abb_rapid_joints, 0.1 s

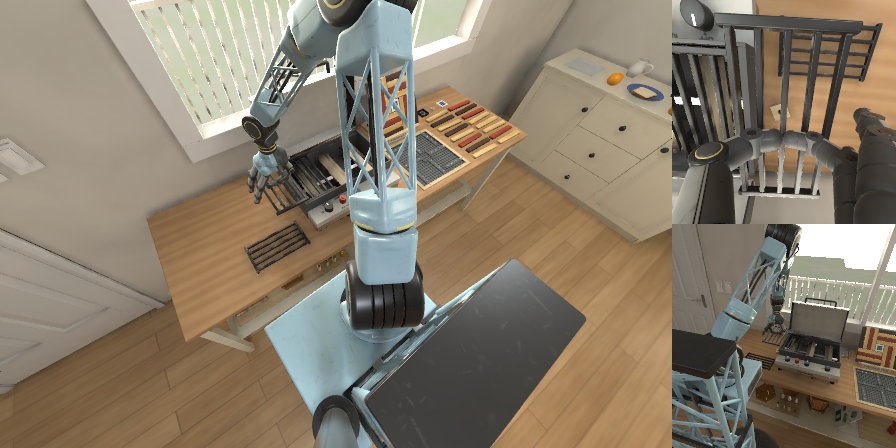R joints 33 36 36 117 -35 35 -62, 649 -45 220, 4 1 -100, 4 100 1, 0, tips 0 -14 159, 30 99 175, 0 9 161, -30 95 176. Torso joints 599. Base. Camera -4 162 955, 42 -32 -85, -60 -80 0
MoveAbsJ [33.4,36.4,35.6,116.6,-35.3,35.1,-61.6], vmax, fine, tool0;
g_MoveTo 0.0;
Set_thumb [0.0,-14.0,158.6];
Set_index [30.3,99.0,175.1];
Set_middle [0.0,9.2,161.2];
Set_ring [-30.3,95.3,175.6];
Set_torso [598.5];
Set_base [0.0,0.0,0.0];

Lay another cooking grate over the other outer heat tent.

MoveAbsJ [39.2,35.9,35.8,117.1,-35.2,35.0,-67.3], vmax, fine, tool0;
Set_thumb [0.0,4.9,144.2];
Set_index [30.3,98.9,175.2];
Set_middle [0.0,-20.1,136.9];
Set_ring [-30.3,95.7,175.2];
